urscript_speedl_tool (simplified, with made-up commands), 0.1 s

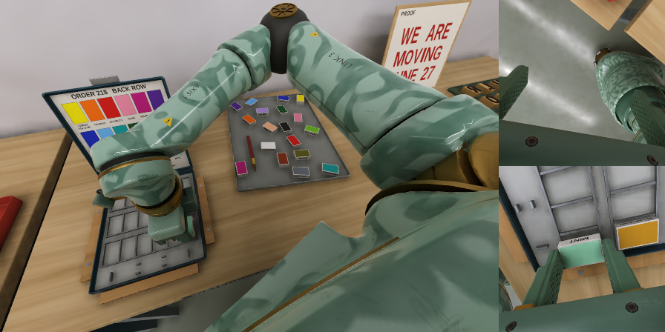R -136 392 142, 1 100 0, -29 0 96, 43. L -451 241 -159, 0 100 0, 78 0 63, 110. Base. Head -39 53. Camera 434, 0 80 61, 100 0 0

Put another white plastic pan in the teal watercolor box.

right: speedl(in_tool([0.004, -0.004, 0.033, 0.00, 0.00, 0.00]), a=5)
right: rq_move(186)
left: speedl(in_tool([0.000, 0.000, 0.000, 0.00, 0.00, 0.00]), a=5)
left: rq_move(0)
set_base([0.000, 0.000, 0.00])
set_head([0.00, 0.00])
